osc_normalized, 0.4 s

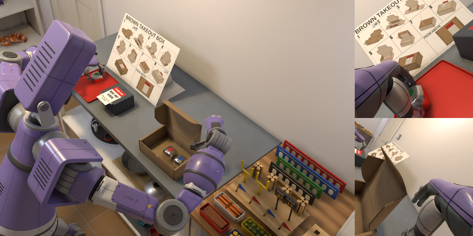R 592 -218 190, 29 26 -92, 59 71 39, 63, tips 15 8 125, 21 85 125, 4 85 125, -13 86 121. L 526 543 33, 22 -3 -98, -97 11 -22, 47, tips 15 -17 124, 21 -79 125, 4 -80 125, -12 -75 121. Base. Camera -172 -927 1272, 46 55 -69, 77 -63 1

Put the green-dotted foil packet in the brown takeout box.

[0.000, 0.000, 0.000, 0.000, 0.000, 0.000, -0.31, 0.000, 0.000, 0.000, 0.000, 0.000, 0.000, 0.000, 0.000, 0.000, 0.000, 0.000, 0.000, 0.001, 0.005, 0.045, 0.000, 0.000, 0.000, 0.34, 0.000, 0.000, 0.000, -0.003, 0.006, 0.001, 0.000, 0.000, 0.000, 0.000, 0.000, 0.000, 0.000, 0.000, 0.000]
